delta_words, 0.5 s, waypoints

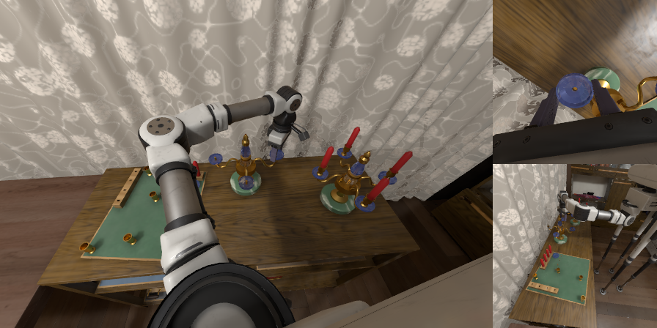R 118 483 509, -3 100 0, -49 -1 -87, 53. Base. Camera 1447, 0 73 69, 100 0 0

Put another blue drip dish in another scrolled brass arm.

R left 1 down 12 near 1 close 5
